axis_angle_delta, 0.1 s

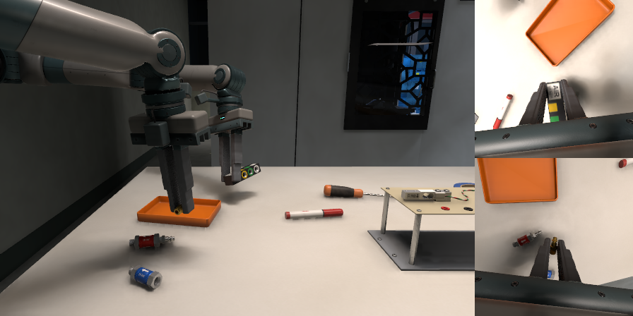R 734 -203 91, 9 8 -99, 95 -31 6, 15. L 800 36 71, 4 -33 -94, -72 64 -26, 30. Camera 876 -716 301, -8 97 -23, 100 8 0

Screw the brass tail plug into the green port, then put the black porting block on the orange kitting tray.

right position: -3.0 3.1 1.2; rotation: 0.07 -0.20 0.98 12.8; gripper: 0.0
left position: -1.9 -1.1 0.2; rotation: -0.01 -0.22 -0.98 23.6; gripper: 0.1
